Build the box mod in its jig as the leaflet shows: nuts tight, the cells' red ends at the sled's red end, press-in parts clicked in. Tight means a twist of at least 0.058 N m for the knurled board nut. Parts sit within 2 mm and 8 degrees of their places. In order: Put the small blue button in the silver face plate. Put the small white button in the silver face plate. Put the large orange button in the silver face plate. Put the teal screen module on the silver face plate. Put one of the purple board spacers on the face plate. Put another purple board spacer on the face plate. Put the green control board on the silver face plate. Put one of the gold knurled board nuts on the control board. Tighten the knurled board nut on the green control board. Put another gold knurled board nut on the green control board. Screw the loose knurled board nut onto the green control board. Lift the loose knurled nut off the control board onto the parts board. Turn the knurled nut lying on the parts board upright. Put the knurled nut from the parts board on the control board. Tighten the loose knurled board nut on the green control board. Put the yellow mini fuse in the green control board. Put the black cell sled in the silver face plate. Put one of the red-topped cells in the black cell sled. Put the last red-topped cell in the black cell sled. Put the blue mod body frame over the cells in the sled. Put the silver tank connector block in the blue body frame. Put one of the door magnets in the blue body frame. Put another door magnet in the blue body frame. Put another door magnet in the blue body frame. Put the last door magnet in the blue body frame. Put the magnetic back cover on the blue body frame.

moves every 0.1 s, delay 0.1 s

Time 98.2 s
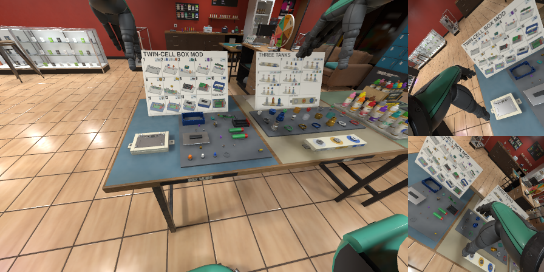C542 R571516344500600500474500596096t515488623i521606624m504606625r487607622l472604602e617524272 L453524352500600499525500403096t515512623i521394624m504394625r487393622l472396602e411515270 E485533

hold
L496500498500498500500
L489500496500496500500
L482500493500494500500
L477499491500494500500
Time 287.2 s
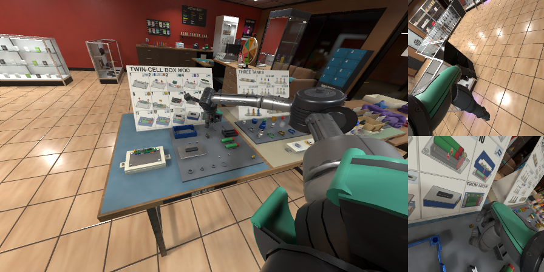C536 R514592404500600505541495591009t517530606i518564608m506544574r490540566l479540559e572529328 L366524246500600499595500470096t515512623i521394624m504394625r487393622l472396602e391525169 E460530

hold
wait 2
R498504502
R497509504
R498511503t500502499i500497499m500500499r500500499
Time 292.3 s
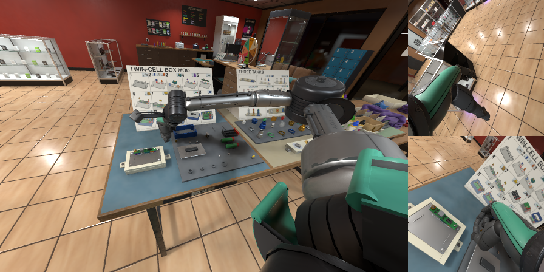C536 R468582355496600504453495588000t517539606i519551607m506543571r490540564l479539558e567523329 L366524246500600499595500470096t515512623i521394624m504394625r487393622l472396602e391525169 E460530

R505501506500527500500t500491500i498512500m500500502l500500502
R505503507500531499500t500494500m500500502e474494505
R505503507500532499500e471494505
R505504507501532499500e471495504
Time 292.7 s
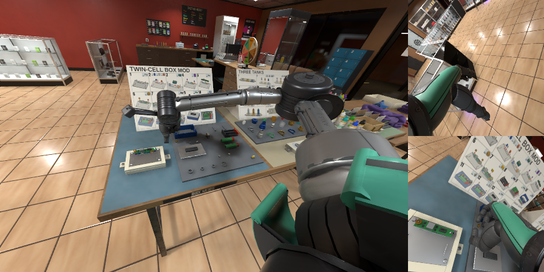C536 R470583358498600505492495600008t517530606i518564607m506543574r490540566l479539560e556521331 L366524246500600499595500470096t515512623i521394624m504394625r487393622l472396602e391525169 E460530

R506505507501532499500e471498503
R506506507500532499500e472502503
R506505507500532500500e473503502 Le499499500
R506507507500532500500e474504501
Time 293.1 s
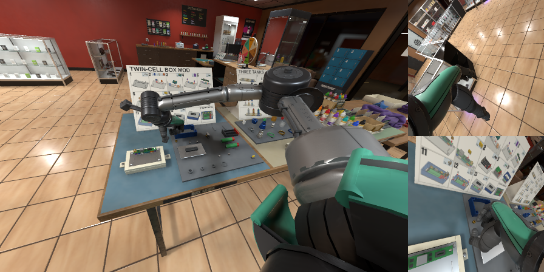C536 R472585361501600505531495595009t517530606i518564607m506543574r490540566l479539560e548520332 L366523246500600499595500470096t515512623i521394624m504394625r487393622l472396602e391525169 E460530

R505505507500531500500
R506509506499531499500
R506507507500531500500
R505508507500529500500e480505498
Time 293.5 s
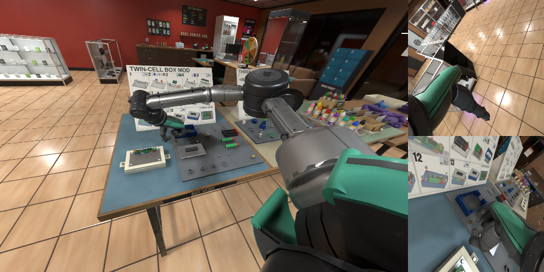C536 R474588363503600504570495571009t517530606i518564607m506543574r490540566l479539560e537523332 L366524246500600499595500470096t515512623i521394624m504394625r487393622l472396602e391525169 E460530

R505508506500525500500e480499497
R504505504500519500500e485498497
R503505502500513500500e490504499
R501504501500507500500
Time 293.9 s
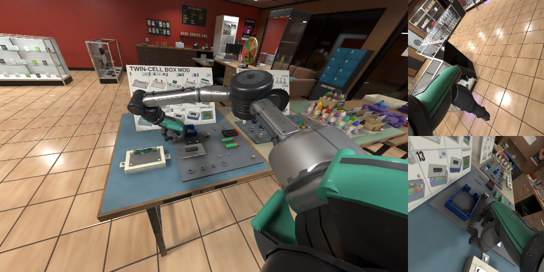C536 R476591366504600502591496541009t517530606i518564607m506543574r490540566l479539560e530524331 L366524246500600499595500470096t515512623i521394624m504394625r487393622l472396602e391524169 E460530

hold
hold
hold
R501499500
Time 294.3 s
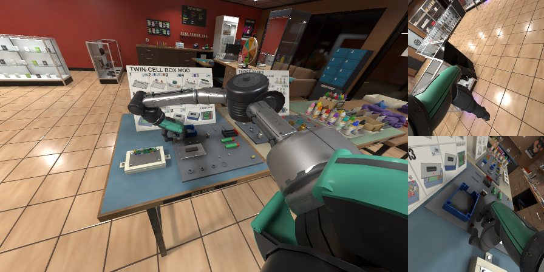C536 R476592366504600502593496535009t517530606i518564607m506543574r490540566l479539560e528525331 L366524246500600499595500470096t515512623i521394624m504394625r487393622l472396602e391525169 E460530

hold
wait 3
R501504502
R502509505t500501500i500498500
R502511504t500502499m500500499r500500499l500500499
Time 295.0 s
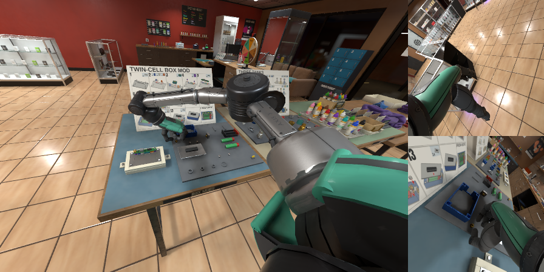C536 R477593366504600502593496536009t517530606i518564607m506543574r490540566l479539560e529526331 L366524246500600499595500470096t515512623i521394624m504394625r487393622l472396602e391525169 E460530

R501509501t500501500m500500501r499500500l500500499
R501505500t500502499m500501500
Rt500500501m500500501r500500501l500500501
Rt500501501i500498501
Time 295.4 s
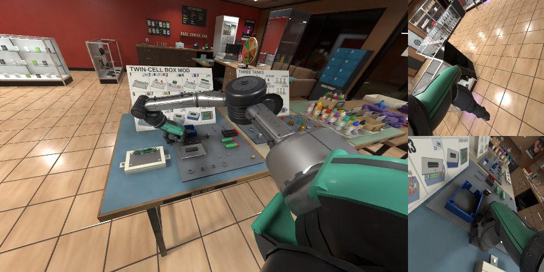C536 R477596367504600502593496536007t517532606i518563607m506544574r490540566l479539559e528527331 L366524246500600499595500470096t515512623i521394624m504394625r487393622l472396602e391525169 E460530

R500500500t500504501i501495501
Ri501495500
Ri501494500
Rt500502500i500494500
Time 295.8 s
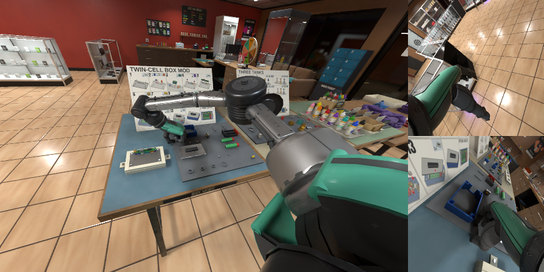C536 R477596368504600502593496536001t517535607i519558608m506543574r490540566l479539560e528527331 L366524246500600499595500470096t515512623i521394624m504394625r487393622l472396602e391525169 E460530

Rt500501500i500499500
Rt500500498i500498498m500500499r500500499l500500499
Rt501501498i501498498m500500497r500500497l501500497
hold
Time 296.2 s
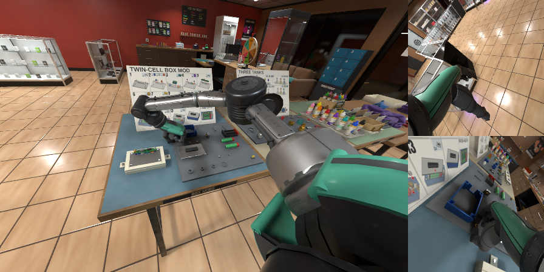C536 R477596368504600502593496536000t517535606i519556608m506543574r490540566l478539559e528527331 L366524246500600499595500470096t515512623i521394624m504394625r487393622l472396602e391525169 E460530

Rt500503499i500497499m500500497r500500497l501500497
Rm500500497r500500497l500500497
Ri500497499m500500497r500500497
Rm500500497r500500497l500501498
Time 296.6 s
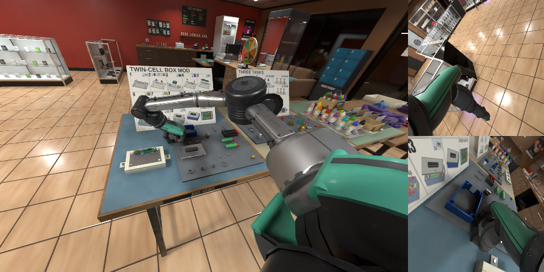C536 R477597368504600502593496536000t517535606i519555608m506543570r490540562l479539555e528528331 L366524246500600499595500470096t515512623i521394624m504394625r487393622l472396602e391525169 E460530

Ri501497499m500500497r500501498
R500496500
R500493499t501503499m500501498r500501499l500501499
R498491497500494500500
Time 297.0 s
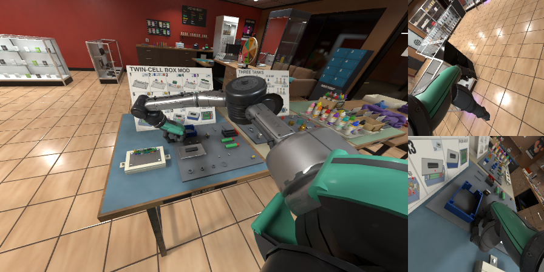C536 R477596368504600502593496536000t517535606i519555608m506543566r490541559l479540554e528527331 L366524246500600499595500470096t515512623i521394624m504394625r487393622l472396602e391525169 E460530

R496491495500486500500
R493491492500478500500i500496498r499501499
R491492489500473500500e513486500
R491493488500470500500
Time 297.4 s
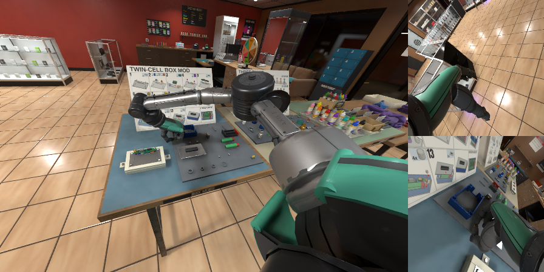C536 R475592365503600503583496556000t518535606i519555608m506544566r490542558l478541553e532525331 L366524246500600499595500470096t515512623i521394624m504394625r487393622l472396602e391525169 E460530

R491493488500470500500
R491493488500470500500
R490494488500470500500
R491494489500469500500
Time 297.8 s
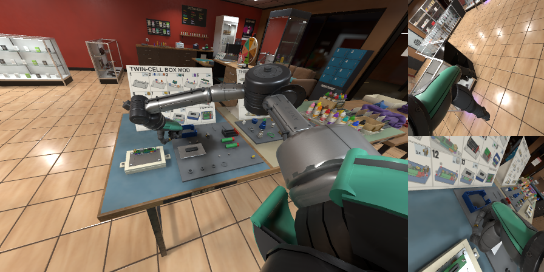C536 R471589359502600505546495588000t518535606i519555608m506544565r490542558l478541553e540520332 L366524246500600499595500470096t515512623i521394624m504394625r487393622l472396602e391525169 E460530

R491494489500469500500e520494500
R491495488500470500500e521494498
R491495488500470501500e522496498
R491496488500470501500e523499498
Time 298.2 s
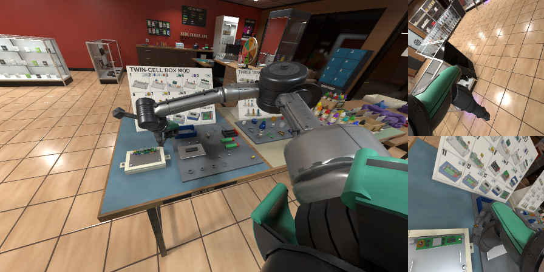C536 R467587355500600505504495600000t518535606i519555608m506544565r490542558l478541553e549518331 L365524246500600499595500470096t515512623i521394624m504394625r487393622l472396602e391525169 E460530

R490495489500470501500
R491497489499470500500
R491496489500470500500
R492497490500473501500
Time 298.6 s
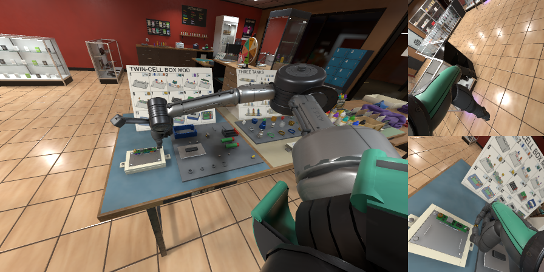C536 R463585350498600505466495594000t518535606i519555608m506544565r490542558l478541553e555518331 L366524246500600499595500470096t515512623i521394624m504394625r487393622l472396602e391525169 E460530

R493499492500477501500
R495501494499484500500
R497501496499489500500e505500499
Re503498499 Le501501500
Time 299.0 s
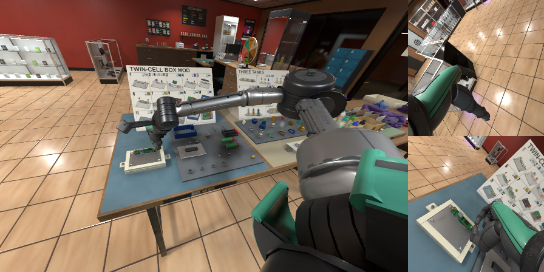C536 R460585347496600504439495579000t518535606i519555608m506544565r490542558l478541553e561520330 L365524246500600499595500470096t515512623i521394624m504394625r487393622l472396602e391524169 E460530

R500500500500498501500
hold
hold
R500499500
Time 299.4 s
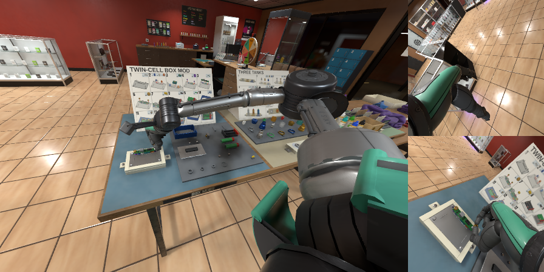C536 R460586347496600504437494578000t518535606i519555608m506544565r490542558l478541553e562520330 L365524246500600499595500470096t515512623i521394624m504394625r487393622l472396602e391525169 E460530

hold
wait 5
R500501500
R499502500
R499503500
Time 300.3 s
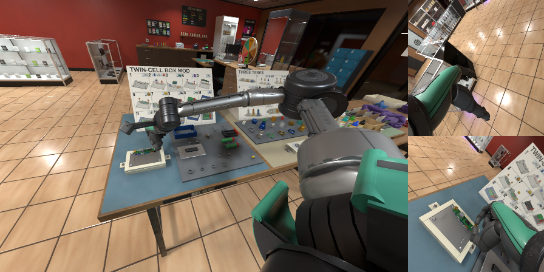C536 R460586347496600503438495578000t518535606i519555608m506544565r490542558l478541553e561520330 L366524246500600499595500470096t515512623i521394624m504394625r487393622l472396602e391525169 E460530

R500503499
R500503499
R500503500
R500502500
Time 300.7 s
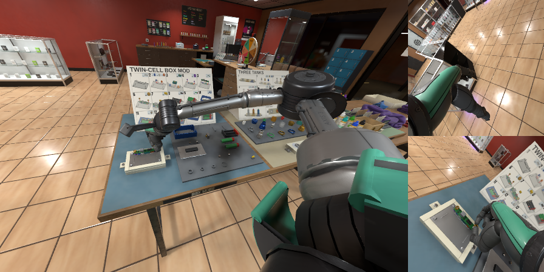C536 R460587347496600503438495578000t518535606i519555608m506544565r490542558l478541553e561521330 L366524246500600499595500470096t515512623i521394624m504394625r487393622l472396602e391525169 E460530

R500502500
R500502500
R500503500
hold
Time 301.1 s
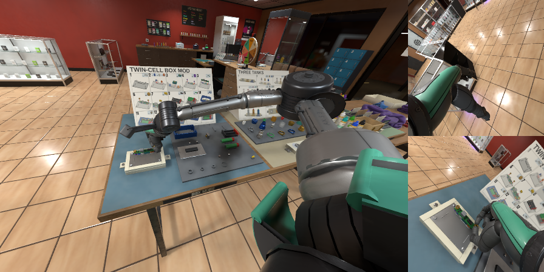C536 R460588347496600504438494578000t518535606i519555608m506544565r490542558l478541553e561521330 L366524246500600499595500470096t515512623i521394624m504394625r487393622l472396602e391525169 E460530

R501502500
hold
R500502499
hold
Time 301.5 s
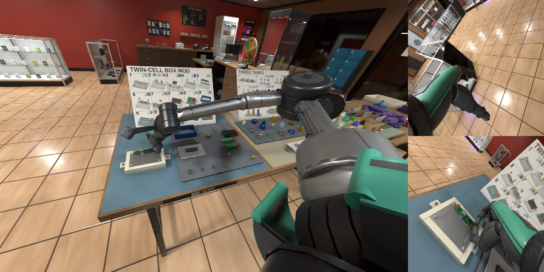C536 R460589347496600503438495578000t518535606i519555608m506544565r490542558l478541553e561521330 L366524246500600499595500470096t515512623i521394624m504394625r487393622l472396602e391525169 E460530

Rt499503499
R500500500
hold
hold
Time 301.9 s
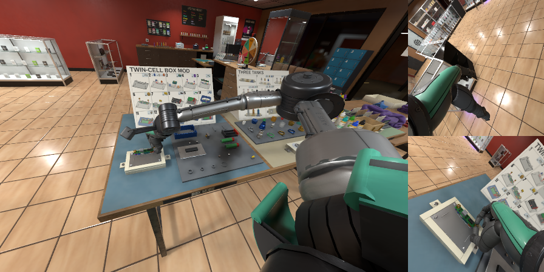C536 R460589347496600503438495578000t517535606i519555608m506544565r490542558l478541553e561522330 L365524246500600499595500470096t515512623i521394624m504394625r487393622l472396602e391525169 E460530

hold
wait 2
Rt500502500i500497499
Rt500501500i500499500
Rt500499500i500501500
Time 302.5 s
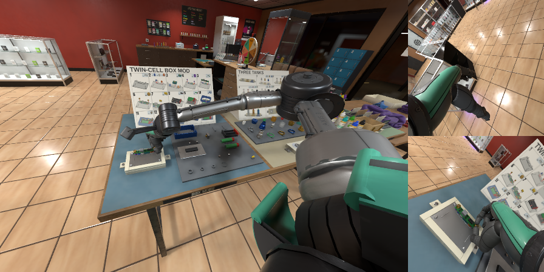C536 R460589347496600503438494578000t517535606i519555608m506544565r490542558l478541553e561521330 L366524246500600499595500470096t515512623i521394624m504394625r487393622l472396602e391525169 E460530

Rt500498500i500502500
Rt500497500i500502500
Rt500497500i499503500
Rt500497500i499504500
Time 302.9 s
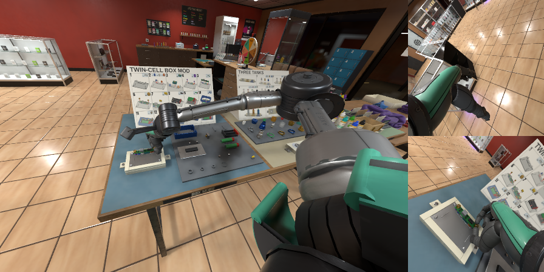C536 R460589347496600503438495578003t517533606i519557608m506544565r490542558l478541553e561521330 L365524246500600499595500470096t515512623i521394624m504394625r487393622l472396602e391525169 E460530

Rt500497500
R500499500
R500498500t500499500
R500497500t501501500i500501500m500500502r500500502l500500501
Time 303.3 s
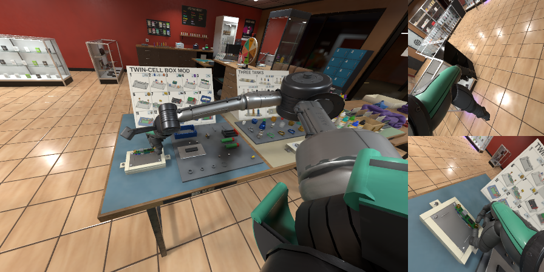C536 R460590347496600503438495578008t517529606i518560608m506544565r490542558l478541553e561522330 L366524246500600499595500470096t515512623i521394624m504394625r487393622l472396602e391525169 E460530

Rt501503500m500499505r500499505l501498503
Ri500501500m500500506
Rm500500506r500499505l500500502
Rm500500502r500499503l500500502
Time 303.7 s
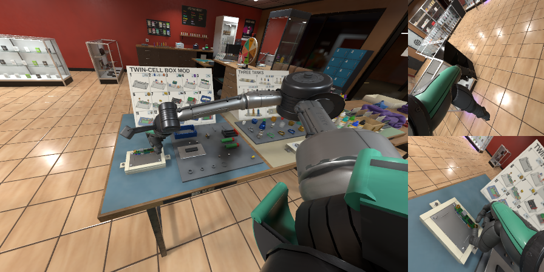C536 R460589347496600504438494578006t517532606i518562608m506544571r490541563l479539556e561521330 L366524246500600499595500470096t515512623i521394624m504394625r487393622l472396602e391525169 E460530

Rm500500502r500500502
Rm500500502r500500501l501499503
Rr500500501l500500502
hold
Rl500500501
hold
R501499500
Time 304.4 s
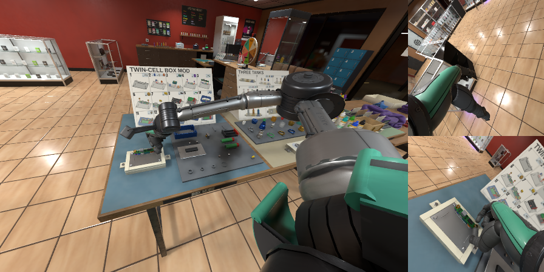C536 R460589347496600503438495578006t517532606i518562608m506544574r490540566l478539560e561521330 L366524246500600499595500470096t515512623i521394624m504394625r487393622l472396602e391525169 E460530

hold
R502499500
hold
hold
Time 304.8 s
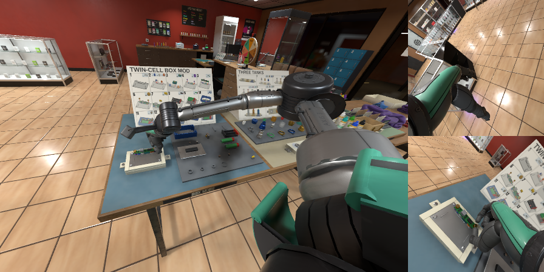C536 R460589347496600503438494578006t517532606i518562608m506544574r490540566l478539560e561521330 L366524246500600499595500470096t515512623i521394624m504394625r487393622l472396602e391525169 E460530

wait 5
Rt500503501i500496500
Rt500504501i500495500
Rt500504500i501495500
Rt500503500i501495500
Rt500500499i500499500
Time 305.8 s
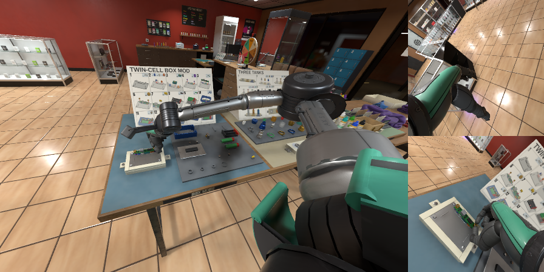C536 R460589347496600503438495578000t518535607i518558608m506544574r490540566l478539560e561521330 L366524246500600499595500470096t515512623i521394624m504394625r487393622l472396602e391525169 E460530

Rt500499499i500498499m500500499r500500499l501500499
Rt500501498i500497497m500500497r500500497l501500497
hold
Rt501503499i501496499m500500497r500500497l501500497
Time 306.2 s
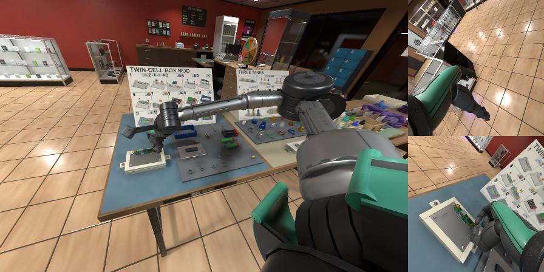C536 R460589347496600503438495578000t517535606i519556607m507544572r490540564l479539558e561521330 L365524246500600499595500470096t515512623i521394624m504394625r487393622l472396602e391525169 E460530

Rm500500497r500500497l501500497
Rm500500497
Rt500503499m500500497r500500497l500501498
Rm500500497r500501498
